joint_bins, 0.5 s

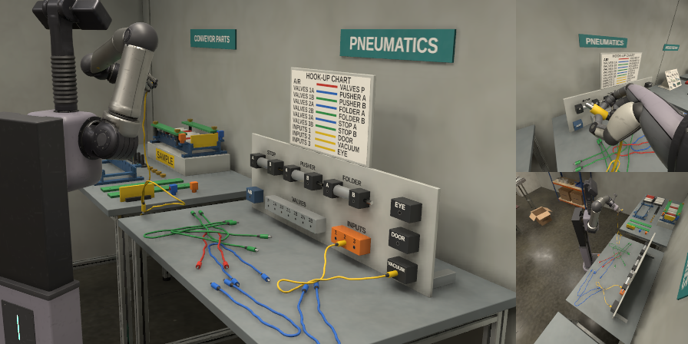R joints 167 14 68 120 102 103 -4, 383 -26 1308, 79 -2 -61, 13 -97 19, 2, tips 14 28 90, 15 48 92, 5 37 53, -8 36 46. Torso joints 825. Base. Camera -1117 -1304 1488, 84 49 -23, 51 -86 1

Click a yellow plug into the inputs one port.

128 128 128 128 128 128 128 0 128 128 128 128 128 128 128 128 128 128 128 128 128 128 128 128
